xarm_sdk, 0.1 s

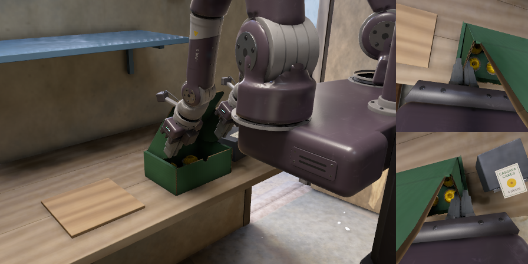R 457 -81 128, 52 1 -85, -1 -100 -2, 6. L 453 110 122, 51 0 -86, 4 -100 2, 6. Base. Camera -309 658 538, 71 -60 -36, -64 -76 0
right.set_servo_cartesian([457.0, -81.1, 127.5, -178.6, -31.4, -1.3])
right.set_gripper_position(57)
left.set_servo_cartesian([453.3, 110.0, 122.1, 178.7, -30.7, 2.8])
left.set_gripper_position(57)
base.move(0.0, 0.0, 0.0)

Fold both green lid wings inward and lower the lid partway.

right.set_servo_cartesian([457.1, -80.8, 126.7, -178.4, -30.8, -1.4])
right.set_gripper_position(201)
left.set_servo_cartesian([453.3, 109.9, 121.1, 178.6, -30.3, 2.9])
left.set_gripper_position(0)
